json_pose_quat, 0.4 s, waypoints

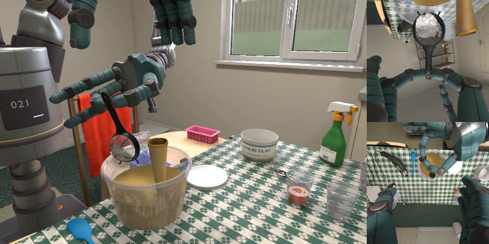R 751 63 1208, 0 0 -100, 0 100 0, 202, tips 0 -119 232, 37 116 235, 0 116 235, -37 116 235. L 659 36 1052, 40 -88 -25, 91 36 19, 9, tips 0 22 208, 37 -145 221, 0 -16 210, -37 -145 220. Camera 1170 -269 1195, -64 70 -31, 74 67 -2
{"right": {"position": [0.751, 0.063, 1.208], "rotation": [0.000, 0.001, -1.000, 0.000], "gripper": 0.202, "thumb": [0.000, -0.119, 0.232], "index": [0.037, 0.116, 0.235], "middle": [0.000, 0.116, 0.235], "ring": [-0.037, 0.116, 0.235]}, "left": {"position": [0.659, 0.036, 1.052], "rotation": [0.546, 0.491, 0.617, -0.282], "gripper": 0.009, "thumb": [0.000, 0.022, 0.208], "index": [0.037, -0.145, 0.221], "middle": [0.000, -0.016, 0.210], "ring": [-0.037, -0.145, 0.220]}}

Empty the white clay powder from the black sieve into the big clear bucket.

{"right": {"position": [0.751, 0.064, 1.208]}, "left": {"position": [0.657, 0.097, 1.059], "rotation": [0.646, 0.373, 0.554, -0.370], "gripper": 0.000, "thumb": [0.000, 0.020, 0.207], "middle": [0.000, -0.012, 0.208], "ring": [-0.037, -0.146, 0.221]}}
